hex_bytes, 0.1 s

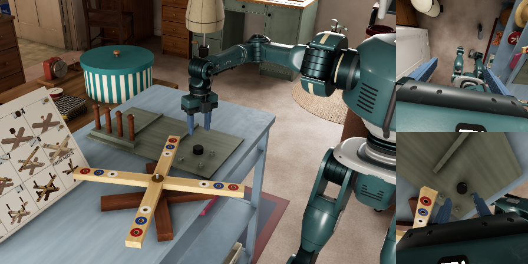R 18 654 1155, 0 100 -1, 86 0 51, 50. L 520 340 664, 0 100 0, -82 0 57, 110. Base. Camera 1604, 1 50 87, 100 -2 0

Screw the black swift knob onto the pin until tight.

8018018808008007E38A9800800800800800800000800800800
